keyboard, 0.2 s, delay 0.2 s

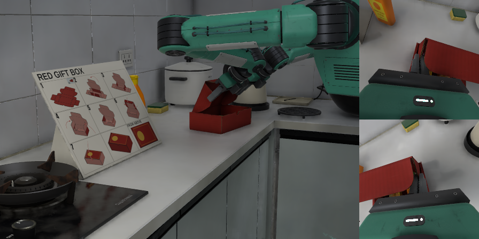R 225 275 1901, -58 67 47, 67 6 74, 3. L 114 274 1751, -62 68 41, 51 -5 86, 3. Base. Camera 400, 0 20 98, 100 0 0

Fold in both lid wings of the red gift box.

R> d4 f11 s4 i4 j6 x3 L> d5 f11 s3 i4 j6 x3
